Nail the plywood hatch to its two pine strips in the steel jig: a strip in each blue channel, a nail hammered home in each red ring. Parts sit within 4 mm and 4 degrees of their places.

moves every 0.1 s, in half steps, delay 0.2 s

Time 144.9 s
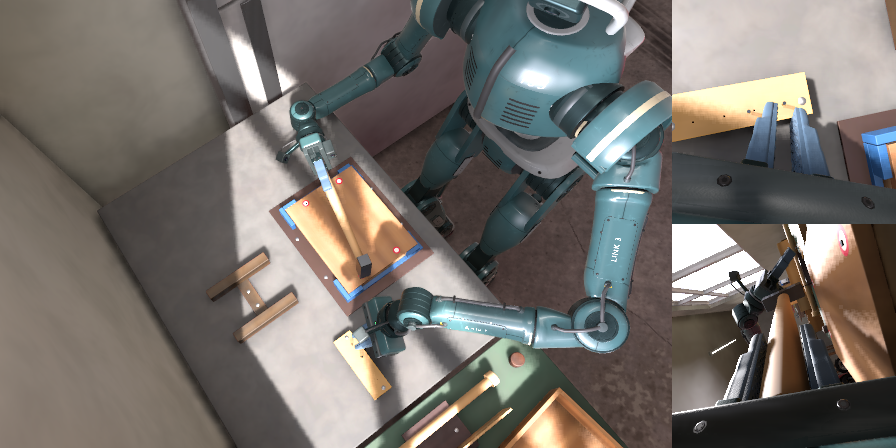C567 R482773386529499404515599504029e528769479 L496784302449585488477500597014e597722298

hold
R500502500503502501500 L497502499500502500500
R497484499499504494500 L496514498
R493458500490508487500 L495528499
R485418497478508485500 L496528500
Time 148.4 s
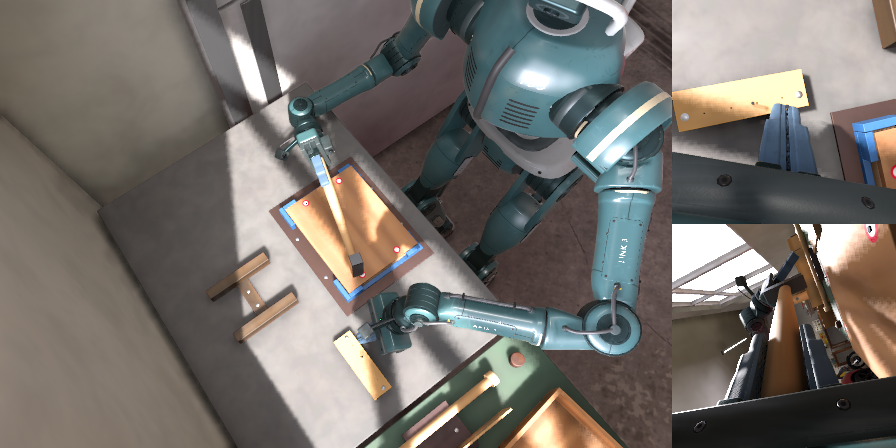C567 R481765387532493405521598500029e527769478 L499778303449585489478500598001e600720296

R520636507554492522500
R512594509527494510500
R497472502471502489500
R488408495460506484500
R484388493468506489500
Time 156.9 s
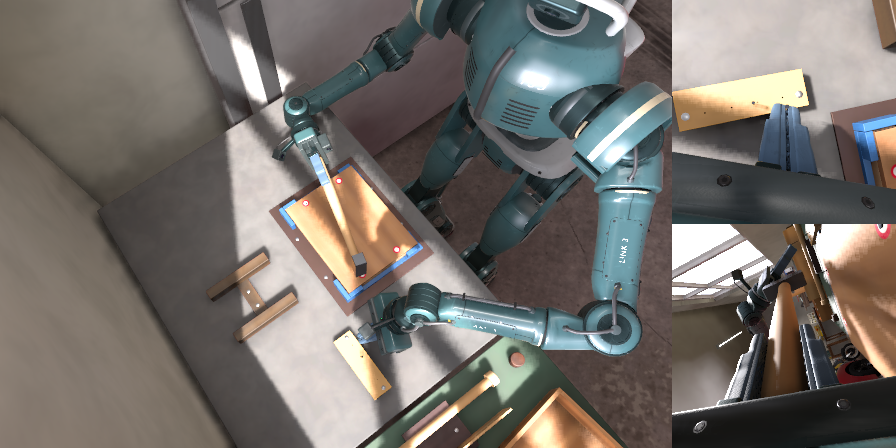C567 R481773387536509407514598515033e522766483 L499778303449585489478500598001e600719296

R484362493462504487500e504506479
R503512501518498508500e486490515
R518664508562492524500e478482538
R513642511538496513500e497494518
R502534503485502495500e519512485
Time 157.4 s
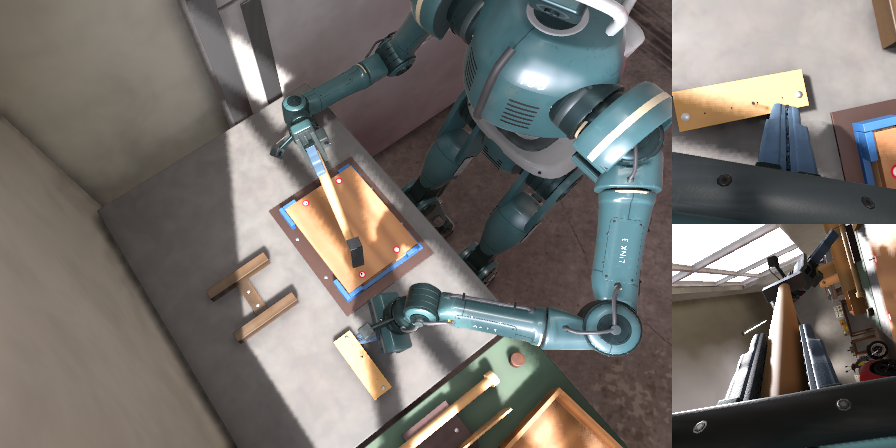C567 R481766387535501406518598508029e521766484 L499778303449585489478500598001e600720296

R500504500487502494500e515510487
hold
hold
hold
R498476501495502496500
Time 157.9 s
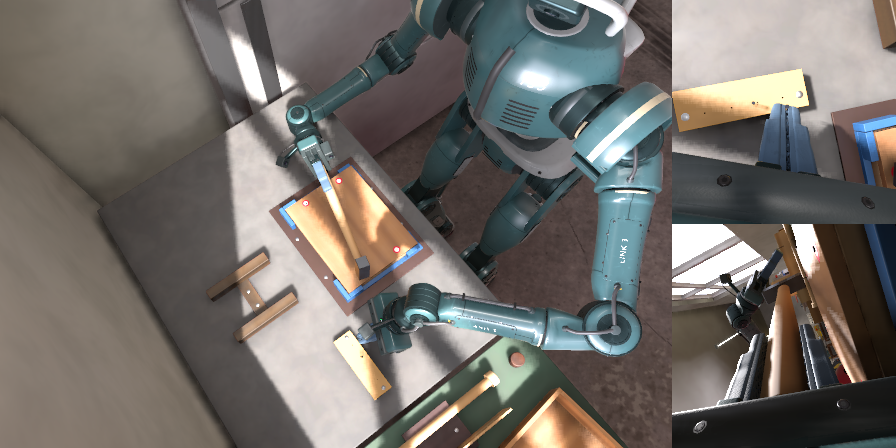C567 R481775388535499406518598506029e524768481 L499778303449585489478500598001e600720296

R494440501485504490500
R486380496469506486500
R488370495467504487500
R502510499515498505500
R517658506559492522500
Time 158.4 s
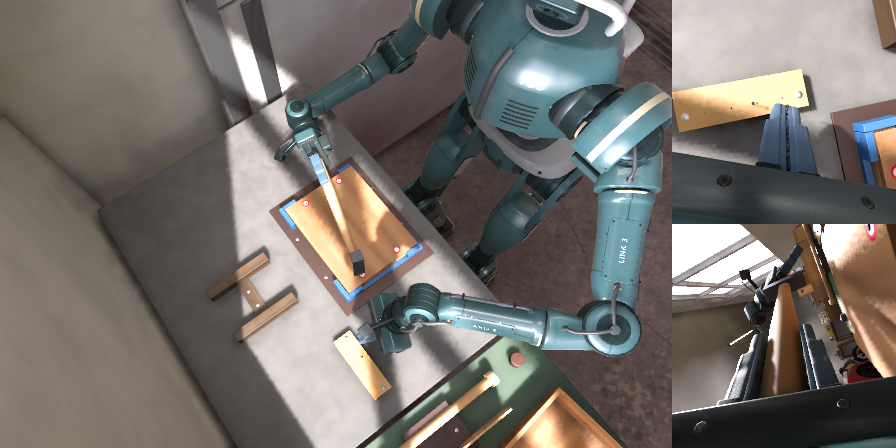C567 R480759387531486406524597494029e525768481 L499778303449585489478500598001e600720296

R512614509527496510500
R498472501468502489500
R488390495455506482500
R483362494462504487500
R503510501518498508500
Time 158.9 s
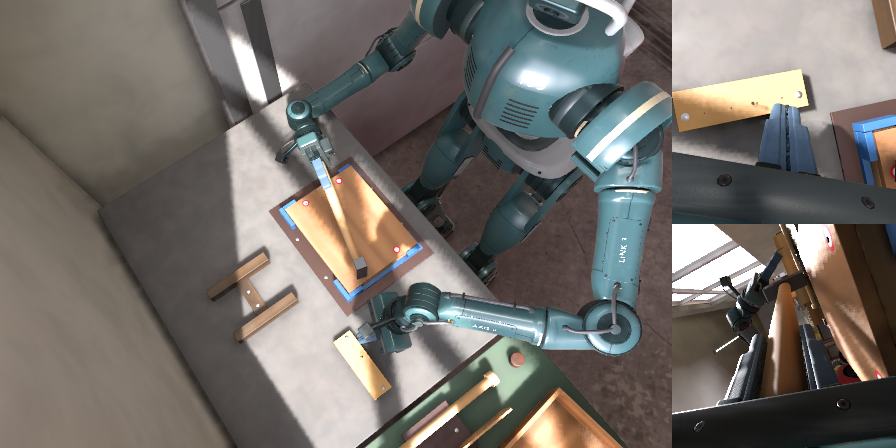C567 R481768387533493406522598501029e525768481 L499778303449585489478500598001e600720296

R521664509565492525500
R515644510538496513500
R503536505485500495500
R500504500484502493500
R500504500
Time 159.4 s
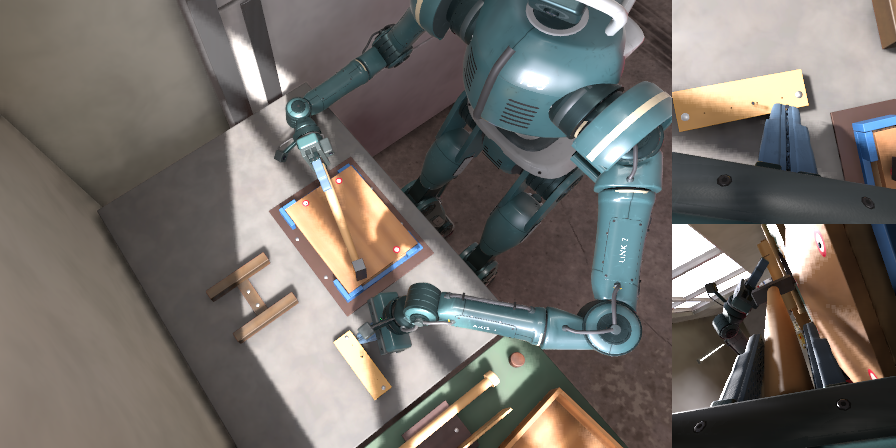C567 R481776388534506406517598512034e524767483 L499778303449585489478500598001e600720296

hold
hold
R497476499495498499500
R493442500484498496500
R486380496467502491500
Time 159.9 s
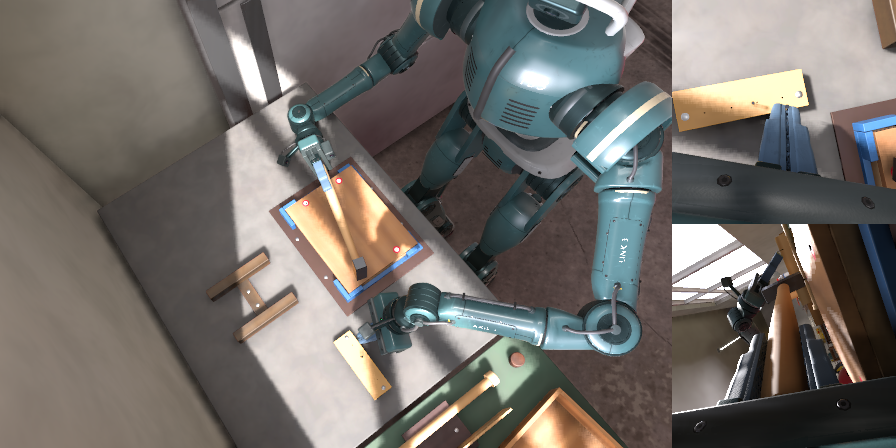C567 R482775388533499406520598506029e525768482 L499778303449585489478500598001e600720296

R488368495465504488500
R503510498515498505500
R518658508559490522500
R510614510528494509500
R497472502468504489500
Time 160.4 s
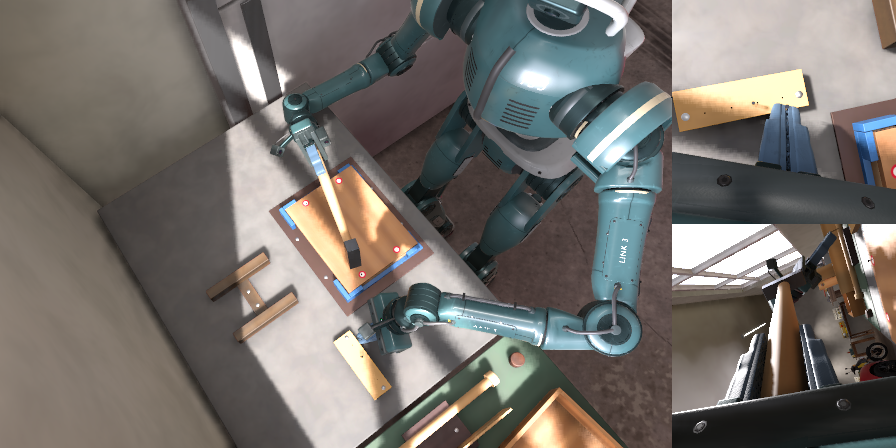C567 R481766387534501406518598508029e522766484 L499778303449585489478500598001e600720296

R488390495455506482500
R484362493463504489500e495500491
R503510501518498508500e477484527
R518664508564492523500e476478542
R513644511538496513500e497496515
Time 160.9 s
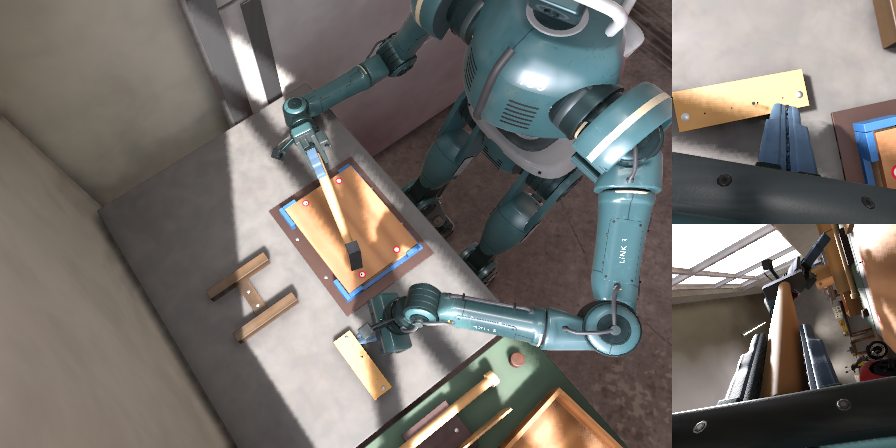C567 R479755387533485407523597492029e522766483 L499778303449585489478500598001e600720296

R503538505485502495500e521514481
R503508501484502493500e519512485
Re505502497
hold
hold
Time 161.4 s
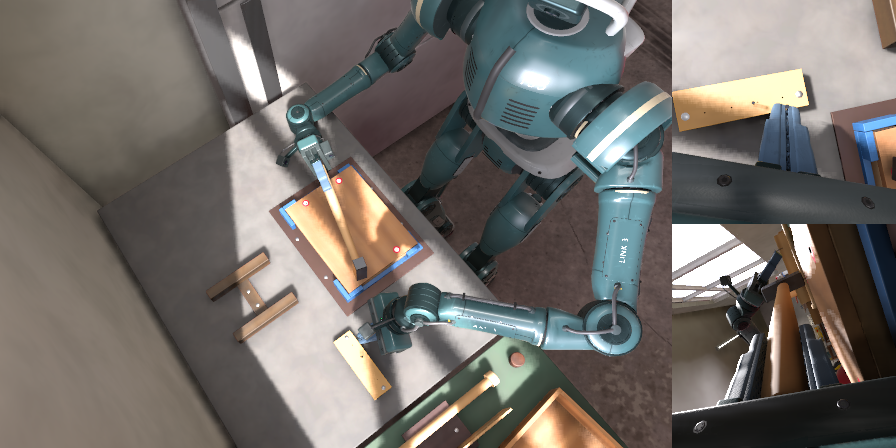C567 R481776388534499406519598505029e524767482 L499778303449585489478500598001e600720296

R500476500496500498500
R495438499487500494500
R486376496471502489500
R486366496465502488500
R504510500513496506500
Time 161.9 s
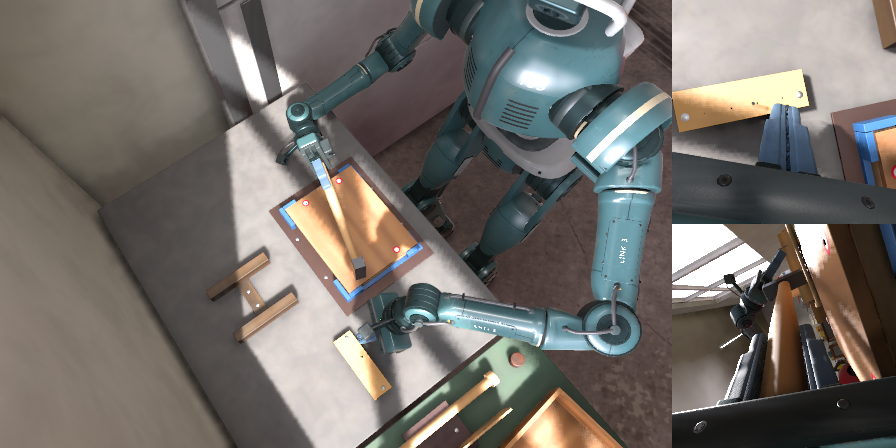C567 R480768388534495406521598502029e523767482 L499778303449585489478500598001e600720296

R517658506559492522500
R511614507528496509500
R498474501468504489500
R489390497455506482500
R484362496465504488500
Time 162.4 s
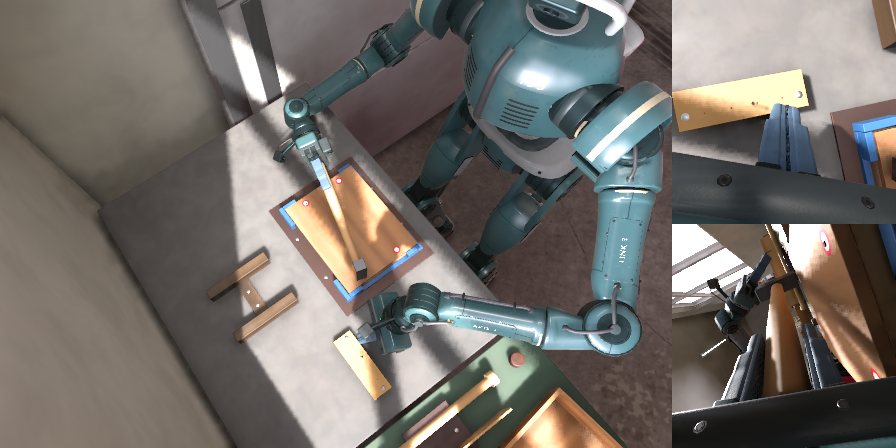C567 R481773388535503407518598510029e523767483 L499778303449585489478500598001e600720296

R503508501518498508500
R518658508562492524500
R511614507528496509500
R497474502465502488500
R488390495455504482500
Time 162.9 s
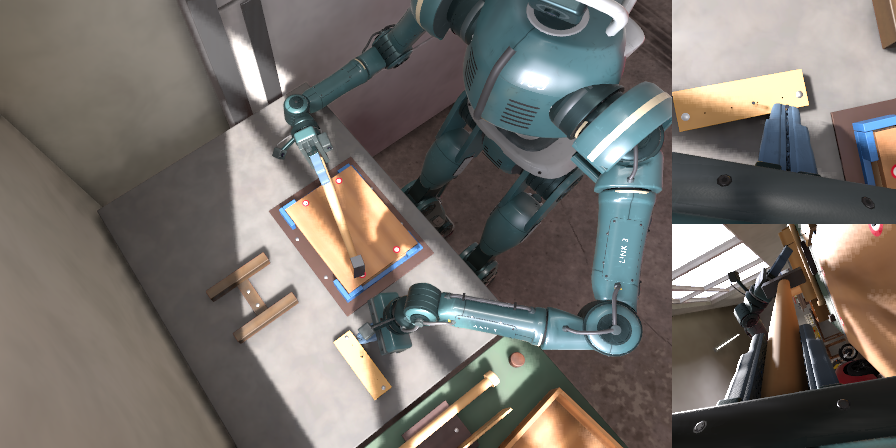C567 R481774388535511407514598517033e522766485 L499778303449585489478500598001e600720296

R484362493465504488500
R503508501520498507500
R518662508563492526500
R513644511536496514500e492490523
R503538505483502494500e520510486
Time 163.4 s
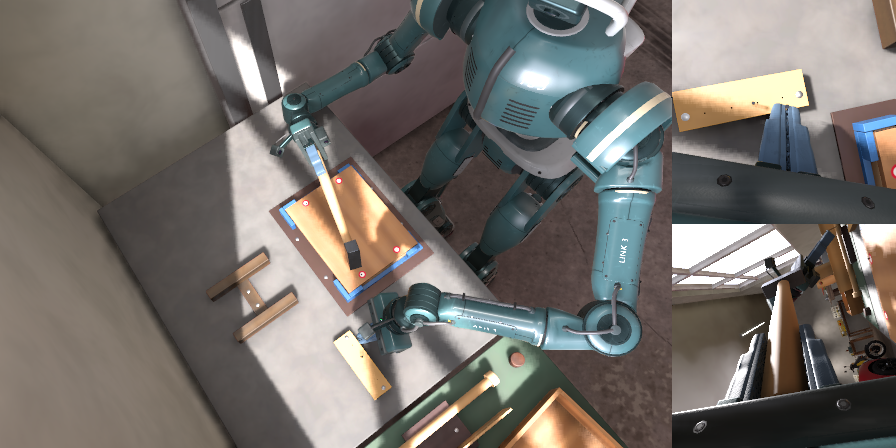C567 R481766387535503406518598510029e520765486 L499778303449585489478500598001e600720296

R503508501483502491500e518512487
Re505504497
hold
hold
R500476500496500500500
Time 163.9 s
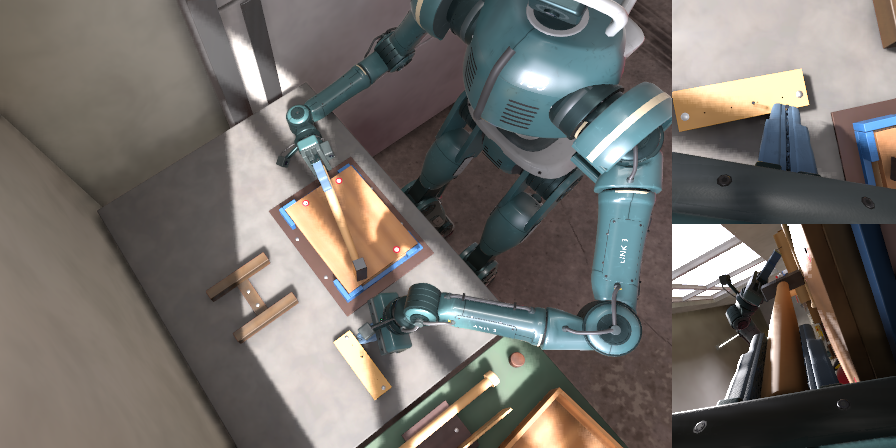C567 R481776388534499406519598506029e523767483 L499778303449585489478500598001e600720296

R496440500486500496500
R486378496469502490500
R486364496467502487500
R502506499515496505500
R517656506560492523500
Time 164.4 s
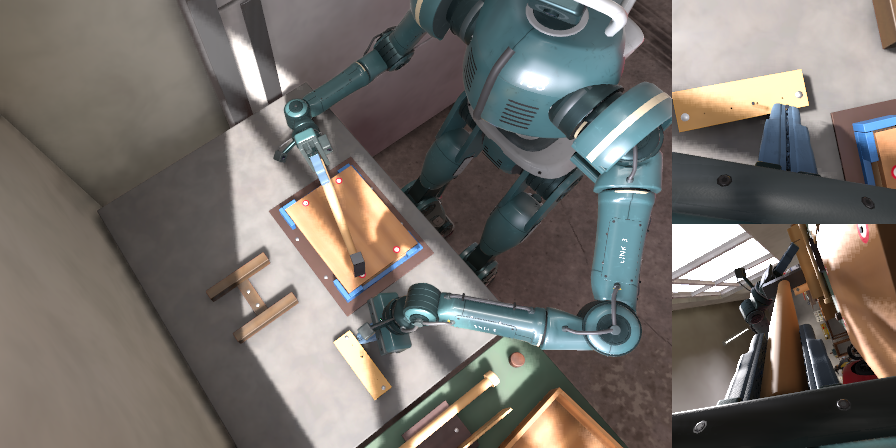C567 R480759388533488407522597495029e523767482 L499778303449585489478500598001e600720296

R511616507527496510500
R498476501465504488500
R489392497454506480500
R484362496465504488500
R503508501521496509500
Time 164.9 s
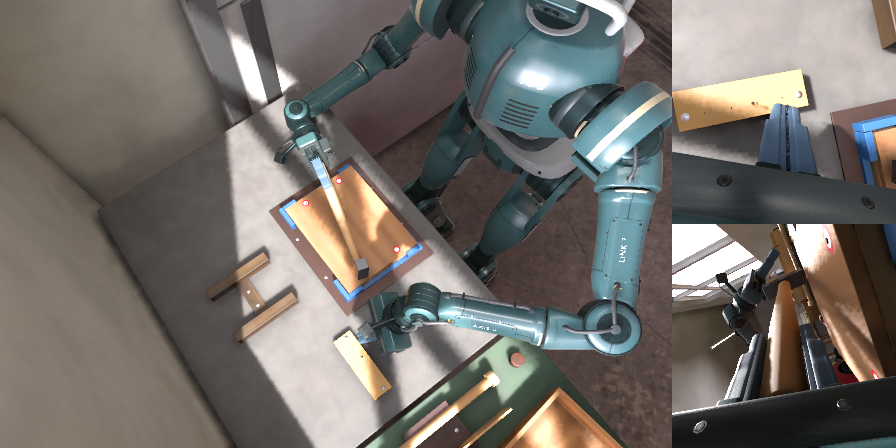C567 R481768388534494406521598501029e523767482 L499778303449585489478500598001e600720296

R517656506562492524500
R511616507527496510500
R498478501465504488500
R489392497455506482500e517512481
R484360496465504488500e494500494
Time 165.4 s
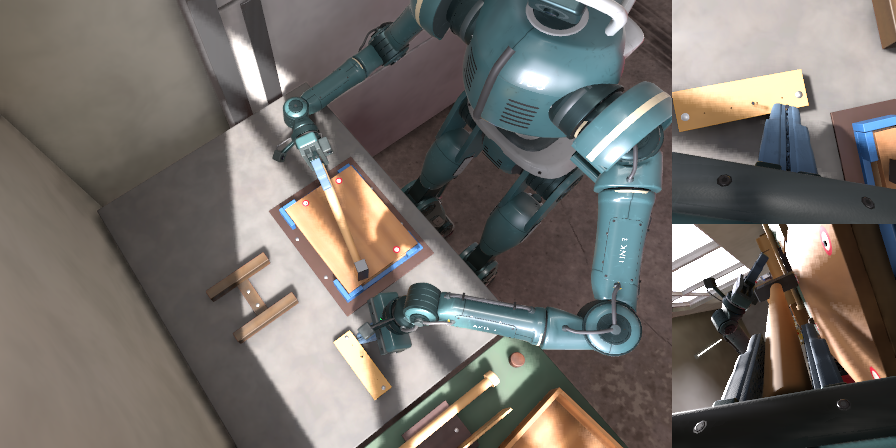C567 R481773388536504407516598510029e523767484 L499778303449585489478500598001e600720296

R503506501520498507500e478484522
R518662508564492523500
R513644511536496514500
R503538505481502495500
R503508501482502492500
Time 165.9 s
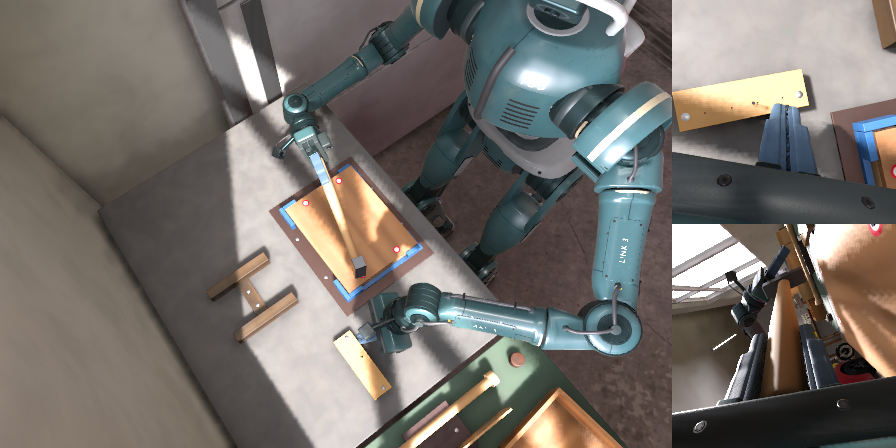C567 R481775388536513408513597519034e520764487 L499778303449585489478500598001e600719296

hold
hold
hold
R497476499495502496500
R495440499486504492500
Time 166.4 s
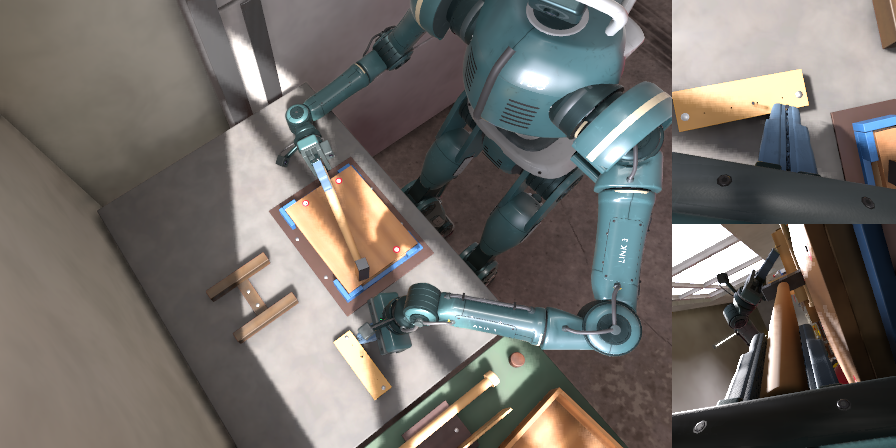C567 R482776388535500406517598507029e522766484 L499778303449585489478500598001e600720296

R486378496471504489500
R488366495470502488500
R502506499515496505500
R517656506559492522500
R512616509527496510500
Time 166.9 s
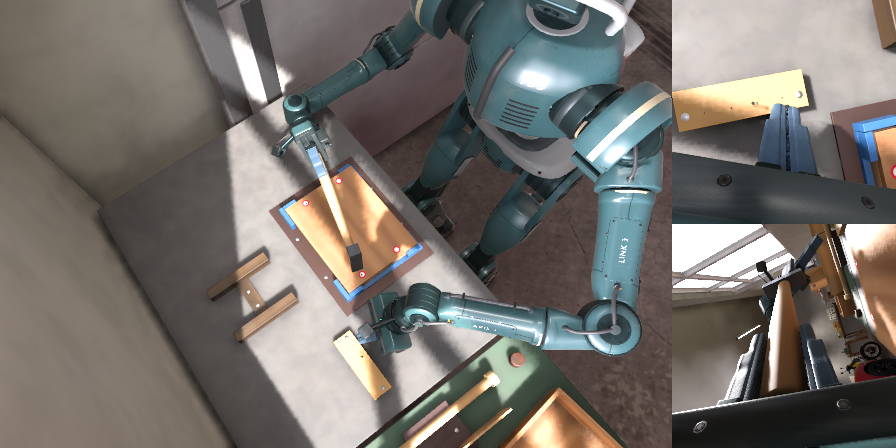C567 R480755388533488406523597495029e521765485 L499778303449585489478500598001e600719296

R498476501465504488500
R488390495454508480500
R483360494465506488500
R501506502519496510500
R518660508562490524500
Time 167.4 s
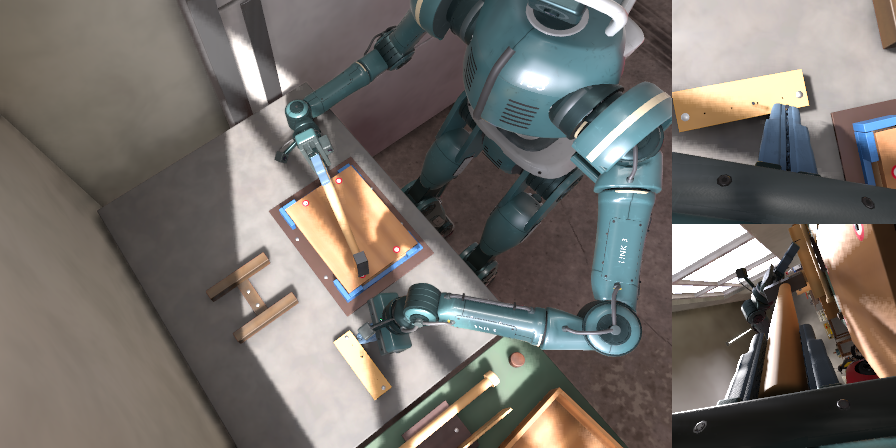C567 R480759388532487406524597494029e523767483 L499778303449585489478500598001e600720296

R515642510535496512500
R505536504483504494500
R501506502482504492500
R498506501
hold
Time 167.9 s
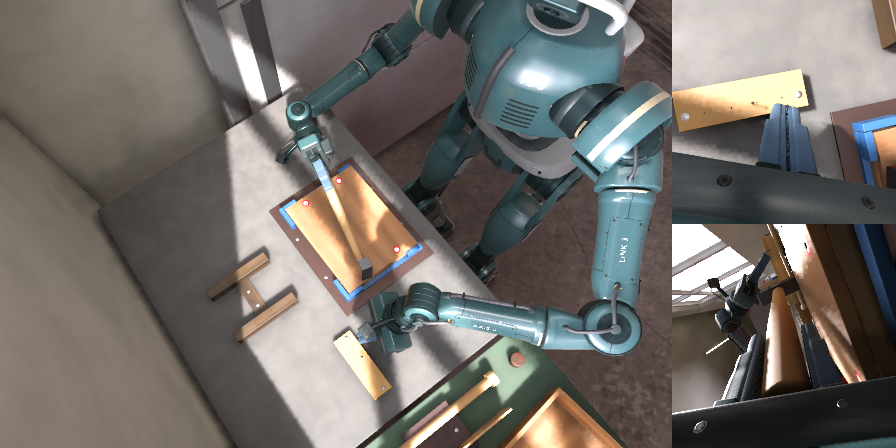C567 R482776389534501406518598508029e524767484 L499778303449585489478500598001e600720296

hold
R510486510502504499500e509494527
R520476523499508498500e526492545
R535480540495510499500e551494549
R540494546489512497500e572498541
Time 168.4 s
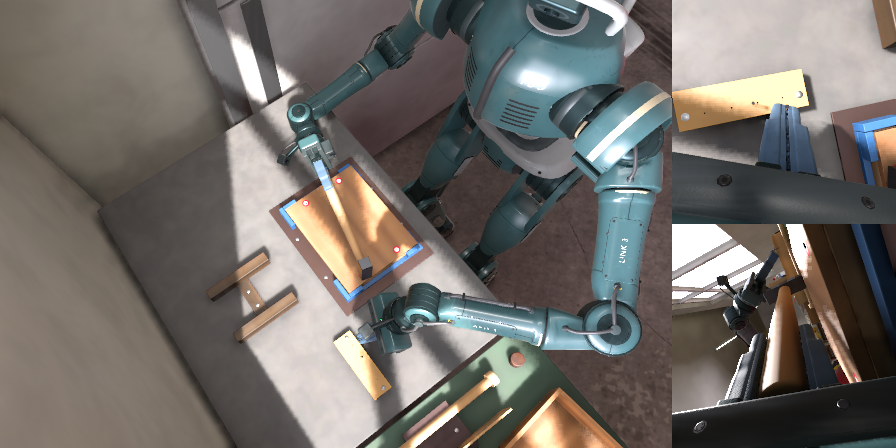C567 R483775390532503405518598509029e525765489 L499778303449585489478500598001e600720296

R533512534491510496500e560500523
R514520517497506499510e534502506
R504510507498502501506e512504497
R501502502
R500498500
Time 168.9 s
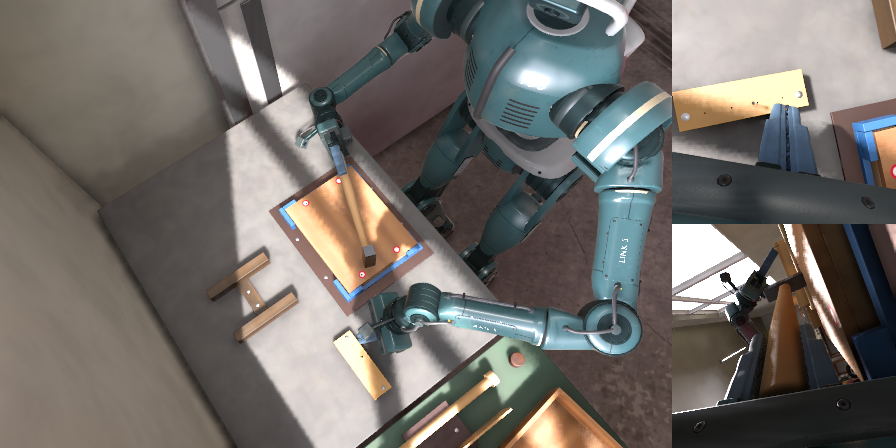C567 R490777398524502403519598506038e537765496 L499778303449585489478500598001e600720296

hold
R500500500500498500500
R500500500499498503500
hold
R501500497
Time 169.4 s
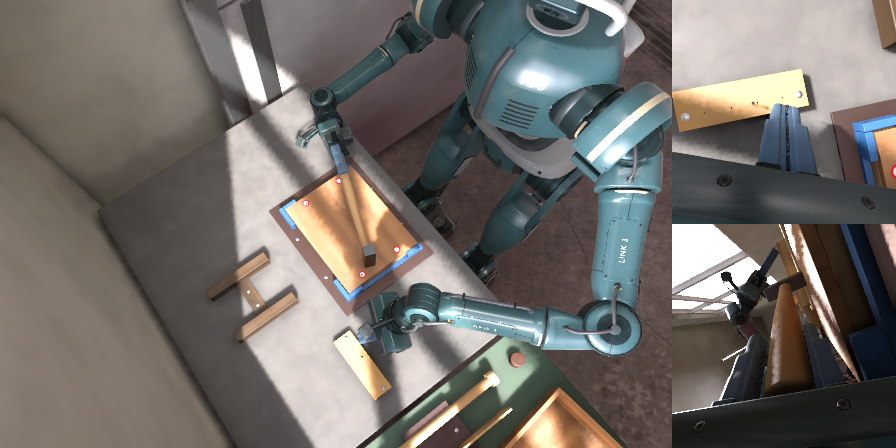C567 R490776398525501403519598505035e537765496 L499778303449585489478500598001e600720296

R503500489
R505500481500500500465
R504502486
R502506496
hold
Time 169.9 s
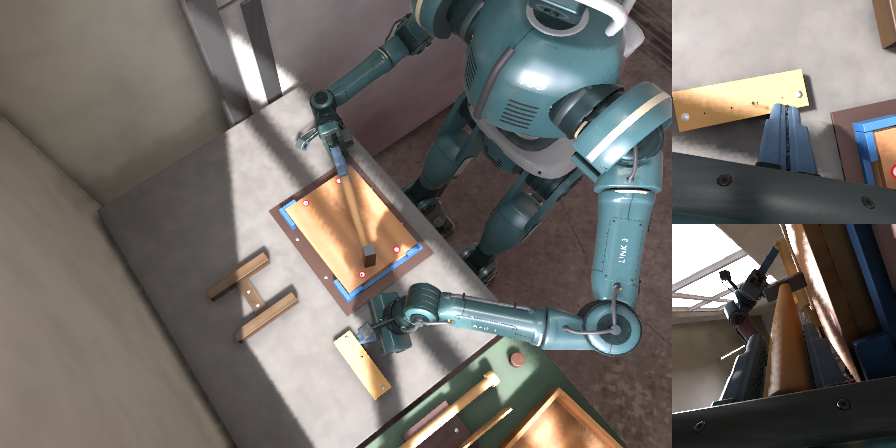C567 R491776396525500403518598505031e537766494 L499778303449585489478500598001e600720296

hold
hold
R503486501 L511498524500502500500
R505470501 L525498550
R518462508498504501500 L538498573500504500500
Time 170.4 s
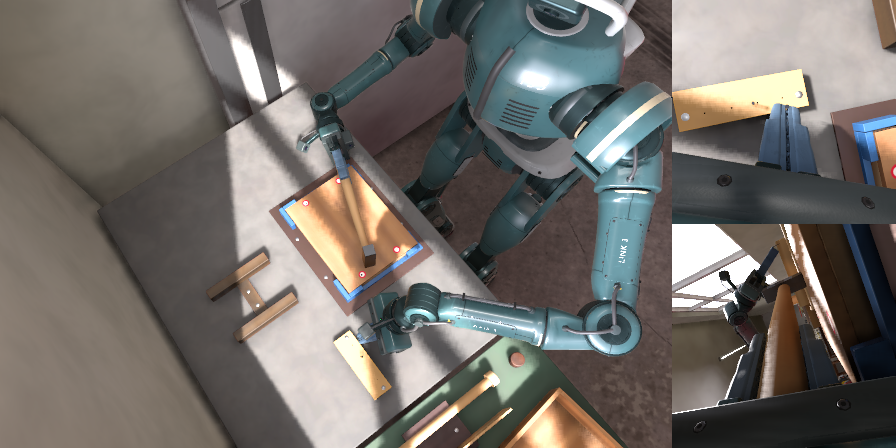C567 R491777396525500403518598505029e537766494 L499778303449585489478500598001e601720296

R533462513493510500500 L542496584500506500500
R545466518492512498500 L544496588500506500500
R548470519494512497500 L545496590500506500500
R549474520494512497500 L545496590500506500500
R549474520492512498500 L545498590500506500500
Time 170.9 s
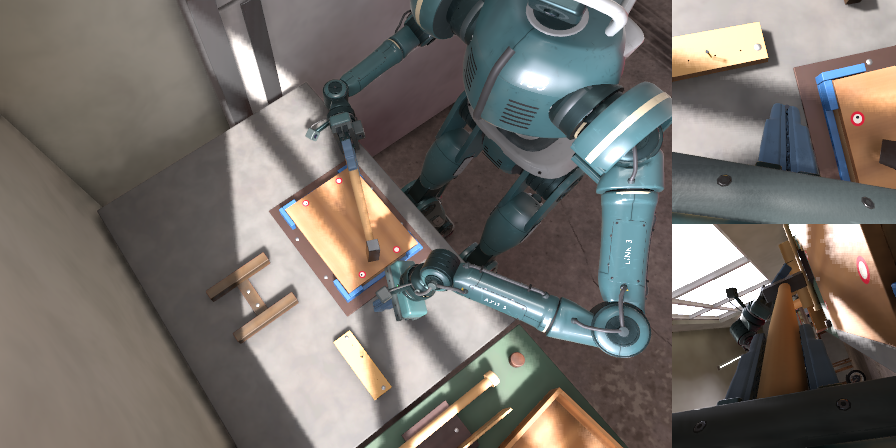C567 R499769399517503401518598506029e548762503 L509777324448585491483500598001e605722296

R545476518493510500500 L542496589500506500500
R539480515495508499500 L542498589502506499500
R529492511495506499500 L534504582502506499500
R520504507493504500500 L524512569500506500500
R511510503 L503524542
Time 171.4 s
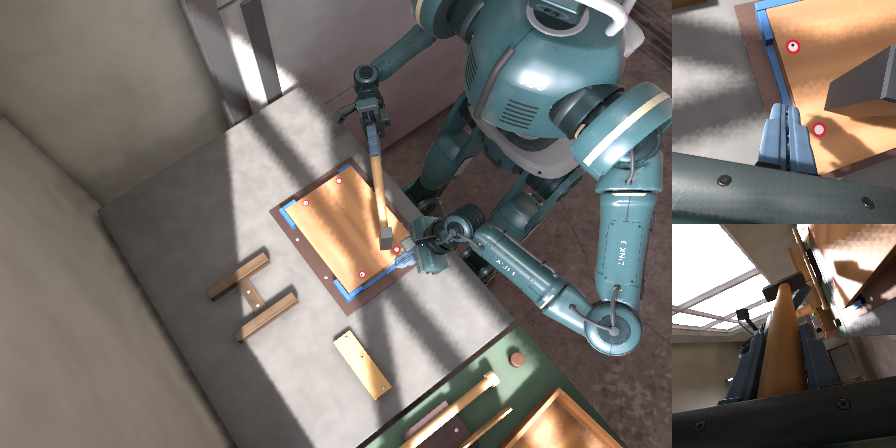C567 R511764404507502400519598503029e565755507 L522776348448585494488500599001e603728299

R507512500 L487532514
R503512498 L484530500
R502510499493500500500 L492520498
R502504499
R500500500493500500500 L500504500
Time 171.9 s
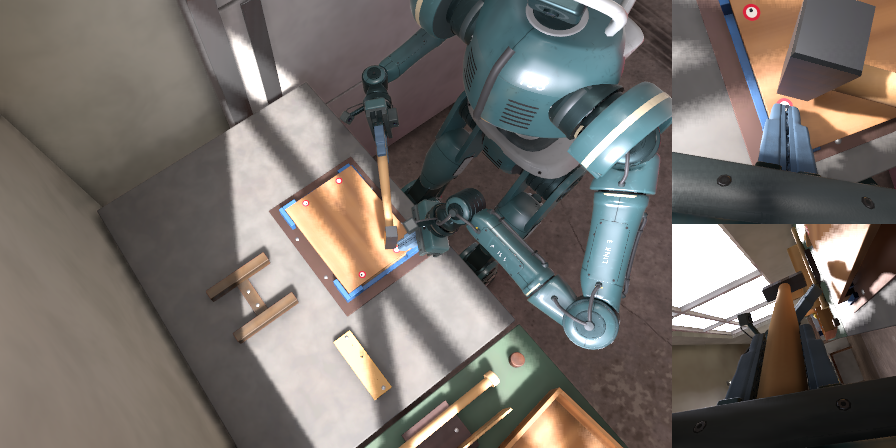C567 R513767404505501400519598502029e568755506 L521783356448585495490500599001e600733302

hold
R500496500
hold
hold
R500496500493500500500
hold
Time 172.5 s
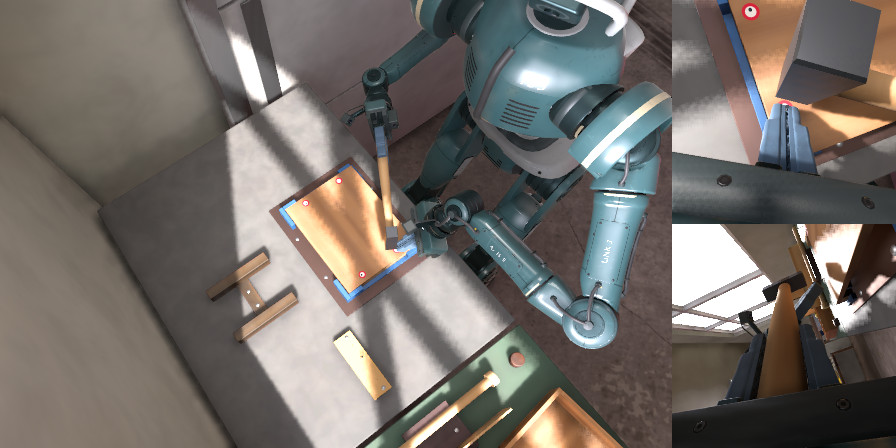C567 R513768404505500400519598501029e568755506 L521783356447585495490500599001e600733302

hold
R503502498
R505508497496498500500
R503508498
R500506500496500500500
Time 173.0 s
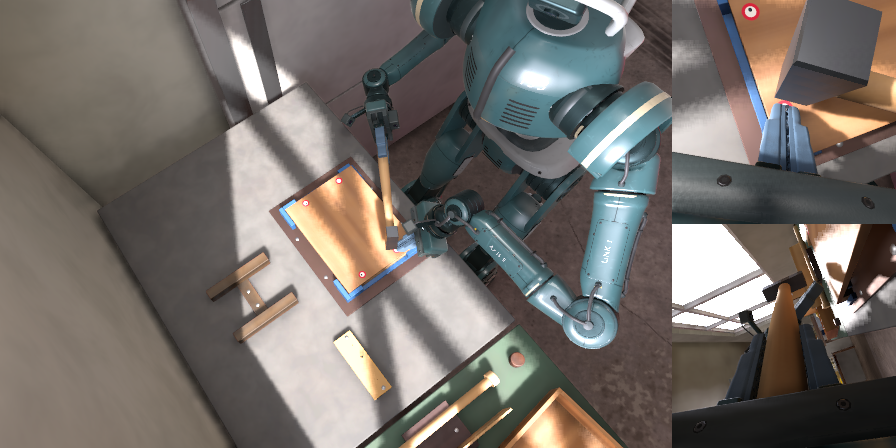C567 R514769404506499400519598500029e568756505 L521783356447585495490500599001e600733302

R500504500497502499500
R500504500497500499500
hold
R499500498
hold
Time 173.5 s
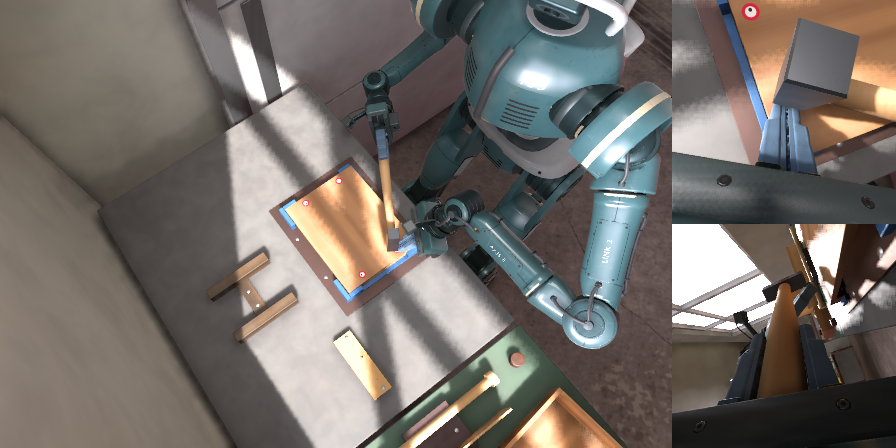C567 R514771404506499400519598501029e568756505 L521783356447585495490500599001e600733302

R500500500
L502504499499500498510
hold
L500502500
hold
L500498500501500502500
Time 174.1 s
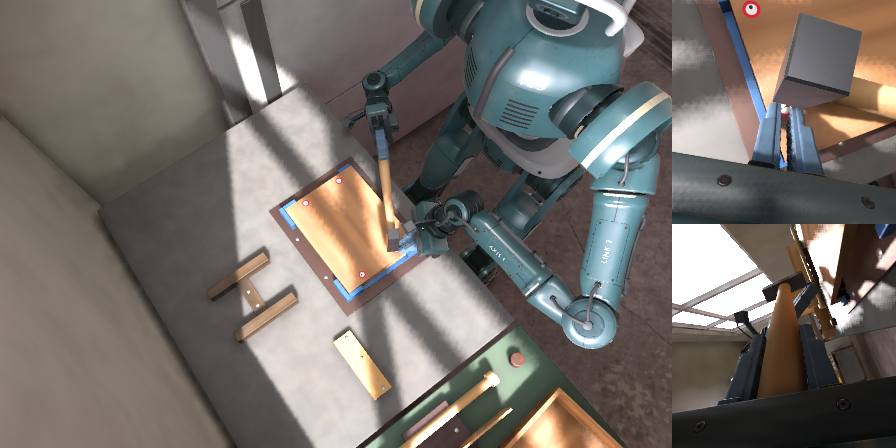C567 R514771404506499400519598500029e568756504 L521784355448585494490500599011e600733302

L498500501501500509500
L497502499498500517500
L499504498497500523500
L499506498496500525500
L498504501497500523500
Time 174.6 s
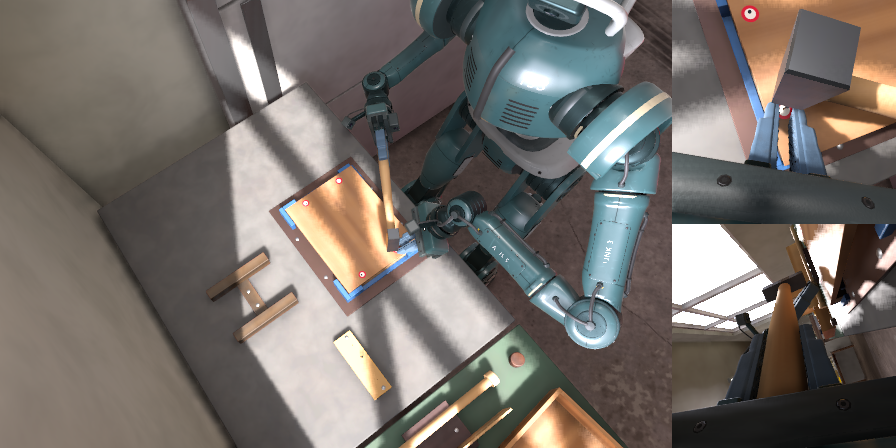C567 R514771404506499400519598500029e569756504 L521784355441580494490500599011e604735302

L498502501498500517500
hold
hold
hold
L500500500500500500489
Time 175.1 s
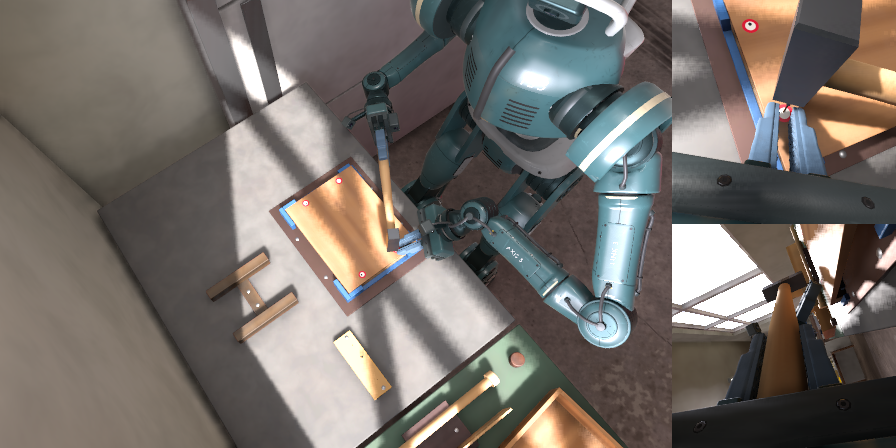C567 R514771404506499400519598500029e569756504 L520785355429570493490500599011e609737303

hold
hold
hold
hold
hold
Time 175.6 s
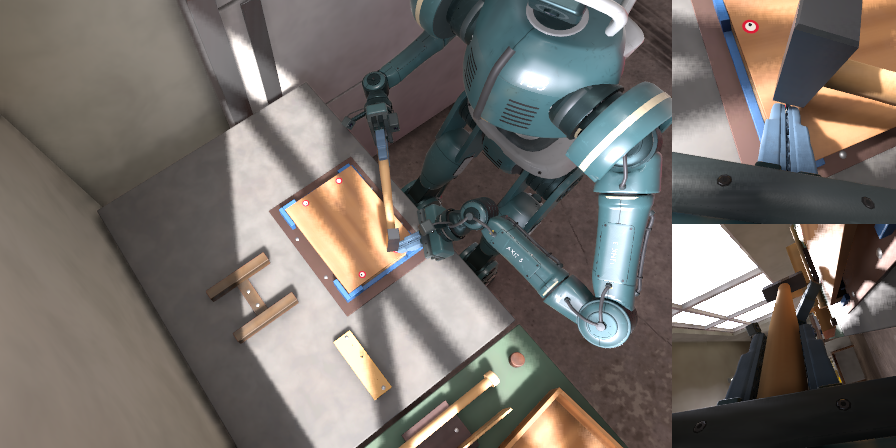C567 R514771404506499400519598500029e569756504 L520784355429570493490500599001e609737303

R500490500
R502476499
R503470501496500500500 L502502499
hold
R502492499493500500500
L501502502500500500500
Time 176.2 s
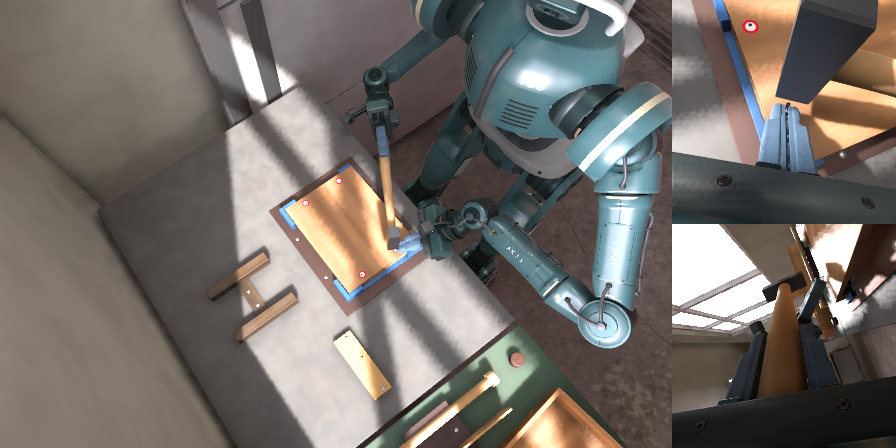C567 R514767404506500400518598502029e568755506 L521784355429570493490500600001e609737303

hold
hold
R502500499490500499500 L500502500
R503498498487500498500
R502468499480500498500
R500450500481500499500
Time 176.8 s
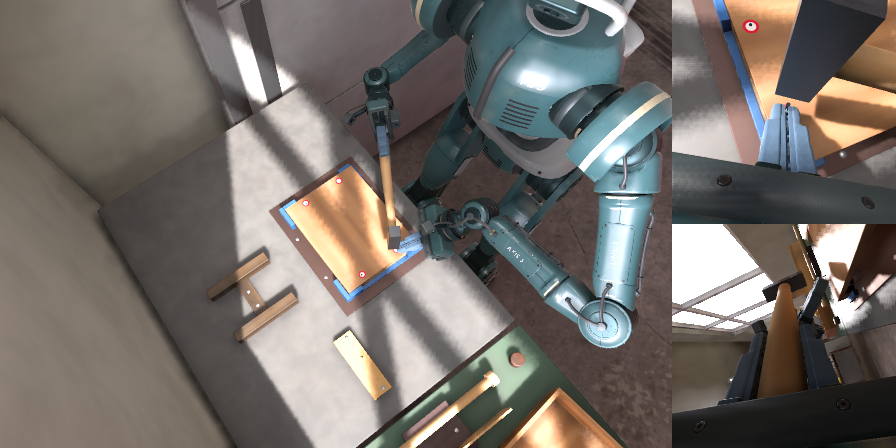C567 R514767404506498400519598499029e569756505 L521784355429570493490500599001e609737303

R500508500507500500500
R500578500532500503500
R500562500517500502500
R500516500493500500500
R498502501
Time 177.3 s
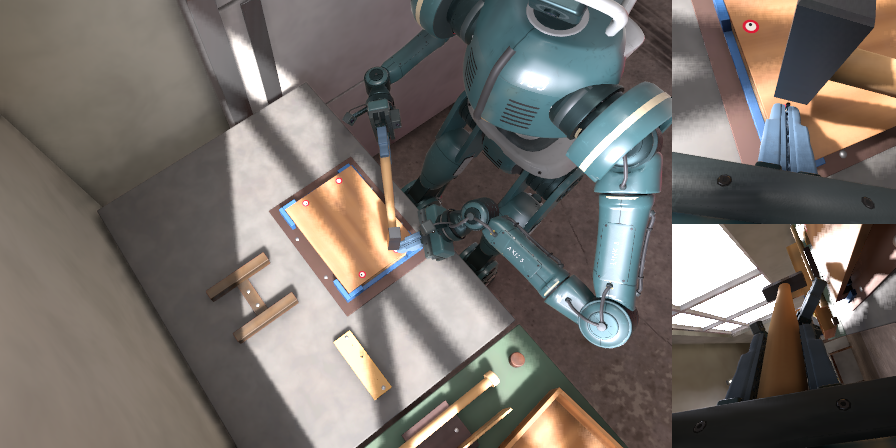C567 R515770404506502400518598503029e569756505 L521784355429570493490500599001e609737303

hold
hold
R500502500500500500500
hold
hold
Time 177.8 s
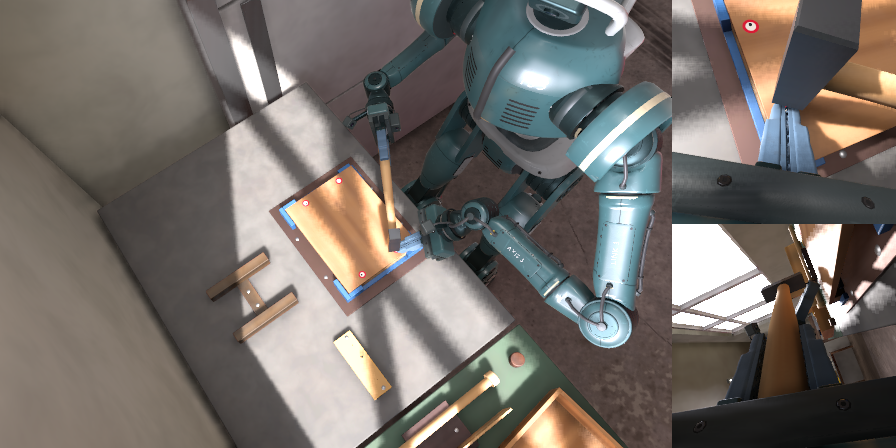C567 R514771404506500400519598501029e569756505 L521784355429570493490500600001e609737303

R500484500497500502500
R502464499489500502500
R502432499477500500500
R502426499476500498500
R500506500507500500500
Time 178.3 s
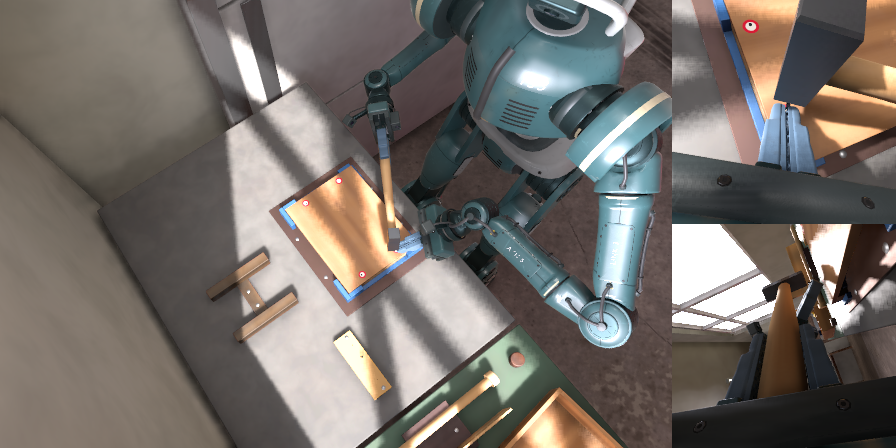C567 R515767404506497400518598498029e570755505 L521784355429570493490500600001e609737303

R500588500536500502500
R498560501514500501500
R500482500479500500500
R500430500474500499500
R503418501471498498500
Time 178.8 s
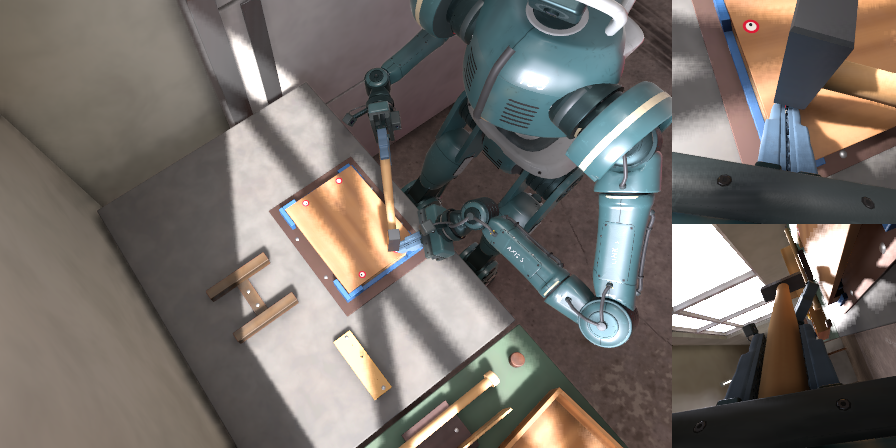C567 R514770404505501400518598502029e569755506 L521784355429570493490500599001e609737303

R502508499507500500500
R499598498540500502500
R498580501524500502500
R498518501491500501500
R500502500493500500500
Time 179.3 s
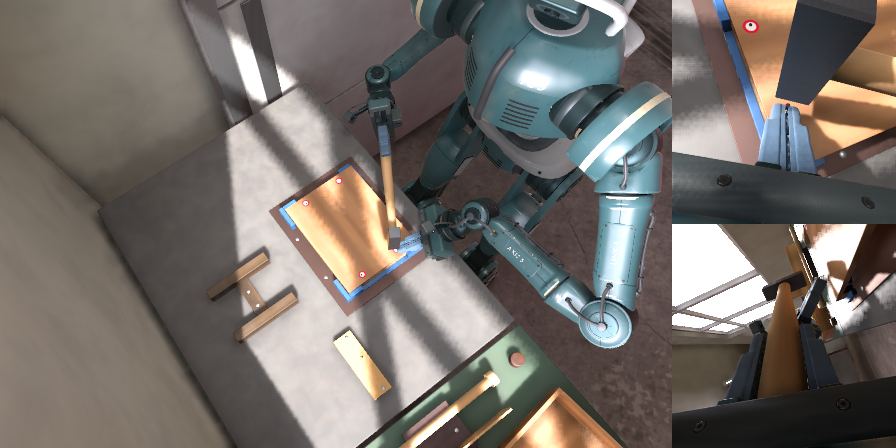C567 R515770404506506400517598507032e568755507 L521784355429570493490500599001e609737303

hold
hold
hold
R500486500495500503500
R500466500486500504500
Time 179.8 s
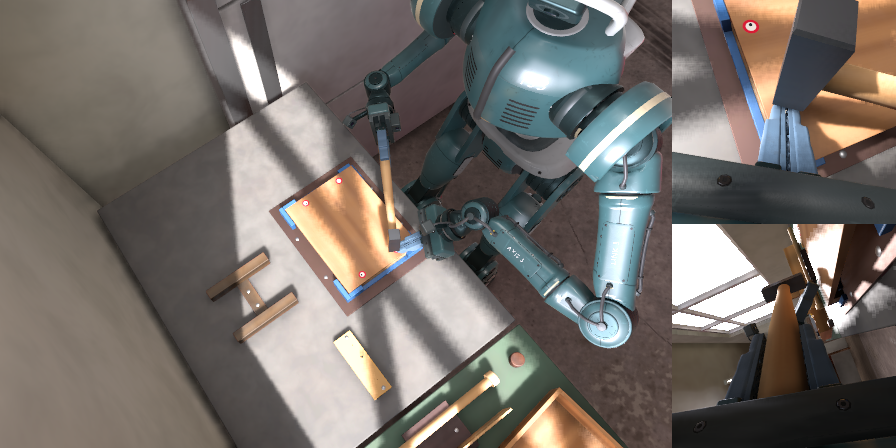C567 R515771404505501400517598502029e569755505 L521784355429570493490500599001e609737303

R501430497475500501500
R502424499474500499500
R500510500508500502500
R500600500541500504500
R498580501523500500500
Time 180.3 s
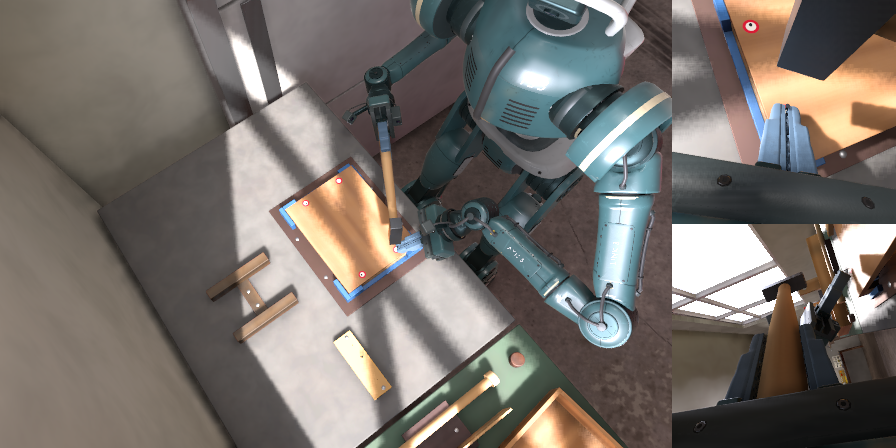C567 R515760404506491401515599492029e569755506 L521784355429570493490500600001e609737303

R498518501490500499500
R500502500
R500500500
hold
hold
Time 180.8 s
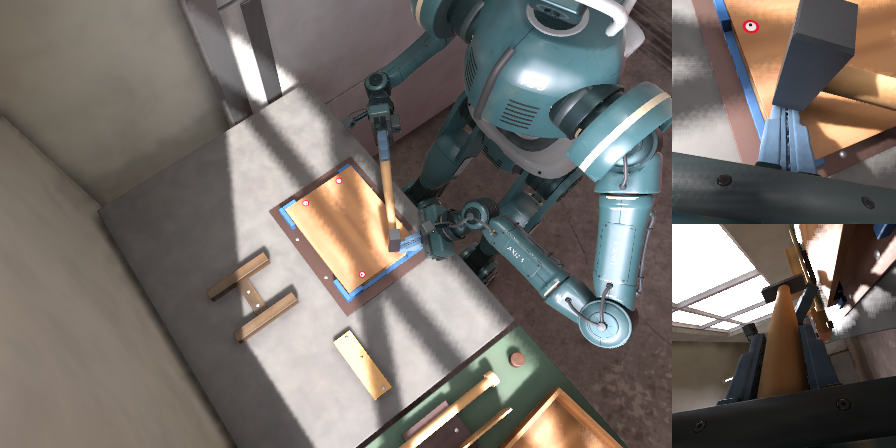C567 R514771404505501400515599502029e569756505 L521784355429570493490500599001e609737303

R500488500498500501500
R501476502497500502500 L500502500500500500513
R502478499494500501500
R502488499
hold
